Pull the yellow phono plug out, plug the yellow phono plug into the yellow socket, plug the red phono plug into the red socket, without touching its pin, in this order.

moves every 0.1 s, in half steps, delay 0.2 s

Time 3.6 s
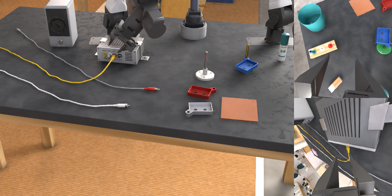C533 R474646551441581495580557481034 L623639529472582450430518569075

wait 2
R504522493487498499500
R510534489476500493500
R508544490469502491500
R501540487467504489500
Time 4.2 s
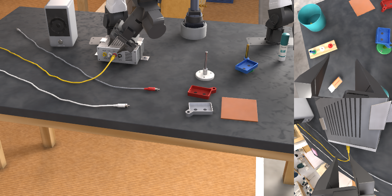C533 R474648552441580494580557481034 L623639529472582450430518569075

R496532482471502490500
R490526484478500493500
R487524489485498497500
R484518493490498500500
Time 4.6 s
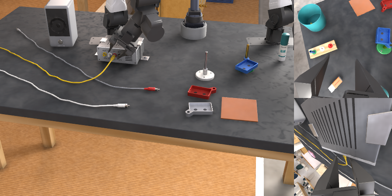C533 R473653553443582489581553476034 L623639529472582450430518569075

R486510493
hold
R493500489492498500500
hold
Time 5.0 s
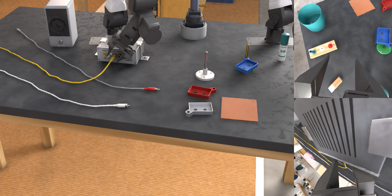C533 R472656553443582488581553475034 L623639529472582450430518569075

R494496491494498499466
hold
hold
hold
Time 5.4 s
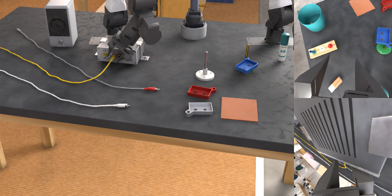C533 R472656553443582488581553475010 L623639529472582450430518569075

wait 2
R499494451478498501500
R504490413462500505500
R507482379444500505500
R510472350430500506500
R510462325415502507500
R514456306405502508500
R514454306405502506500
R518458321412502502500
